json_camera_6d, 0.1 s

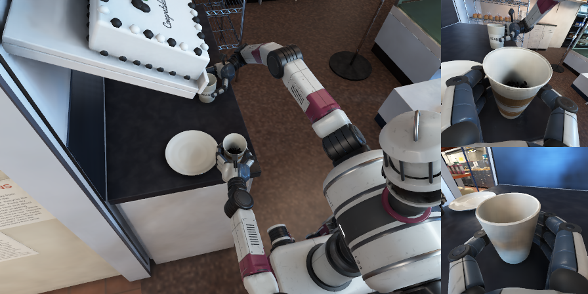R -59 -246 1254, -70 67 -23, -70 -60 38, 67, tips 0 -48 145, 23 39 147, 0 38 147, -23 36 146. L 47 14 1064, -3 -68 73, 100 -2 2, 64, tips 0 42 145, 23 -41 146, 0 -40 146, -23 -40 147. Camera 952, 3 -56 -83
{"right": {"position": [-0.059, -0.246, 1.254], "rotation": [-0.120, -0.426, -0.897, -0.701, -0.604, 0.380], "gripper": 0.067, "thumb": [0.000, -0.048, 0.145], "index": [0.023, 0.039, 0.147], "middle": [0.000, 0.038, 0.147], "ring": [-0.023, 0.036, 0.146]}, "left": {"position": [0.047, 0.014, 1.064], "rotation": [0.001, -0.731, -0.682, 1.000, -0.018, 0.022], "gripper": 0.064, "thumb": [0.000, 0.042, 0.145], "index": [0.023, -0.041, 0.146], "middle": [0.000, -0.040, 0.146], "ring": [-0.023, -0.040, 0.147]}}

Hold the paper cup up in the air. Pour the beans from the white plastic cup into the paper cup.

{"right": {"position": [-0.058, -0.247, 1.255], "rotation": [-0.121, -0.426, -0.897, -0.701, -0.603, 0.381], "gripper": 0.071, "thumb": [0.000, -0.050, 0.145], "index": [0.023, 0.041, 0.147], "middle": [0.000, 0.040, 0.147], "ring": [-0.023, 0.039, 0.146]}, "left": {"position": [0.047, 0.015, 1.063], "rotation": [0.002, -0.731, -0.682, 1.000, -0.018, 0.022], "gripper": 0.068, "thumb": [0.000, 0.044, 0.145], "index": [0.023, -0.043, 0.146], "middle": [0.000, -0.043, 0.147], "ring": [-0.023, -0.042, 0.147]}}
